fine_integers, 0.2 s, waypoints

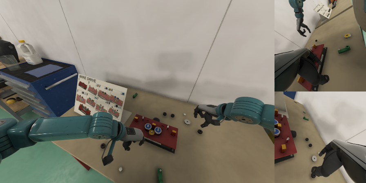R 410 -370 164, 0 0 -100, 100 0 0, 27, tips 15 18 124, 15 76 125, 7 43 74. L 334 -19 130, 0 1 -100, -26 97 1, 27, tips 16 -18 124, 15 -76 125, 7 -44 74. Base. Camera 131 -9 601, 79 -9 -61, -11 -99 0
40956,-36956,16435,22160,22247,-39,2699,1506,1774,12415,1476,7619,12532,667,4326,7421,33441,-1927,12976,4098,-31138,-126,2697,1576,-1771,12421,1538,-7575,12530,653,-4361,7414,0,0,0

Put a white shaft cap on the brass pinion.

40945,-36945,16446,22158,22238,-59,2765,1517,1707,12417,1478,7625,12530,667,4328,7434,30560,2211,11476,1911,-31269,-159,2679,1556,-1754,12421,1542,-7508,12530,654,-4364,7432,-1,-2,0
